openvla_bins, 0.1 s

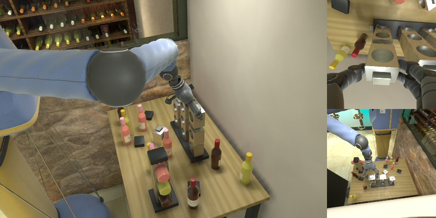R 147 8 1138, 48 59 64, -31 -57 76, 62, tips 0 -42 176, 15 42 178, -15 42 178. Base. Camera 1010, -8 -79 -61

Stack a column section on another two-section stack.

128 130 129 128 128 128 79 128 128 128 128 128 128 128 128 128 128 128 128
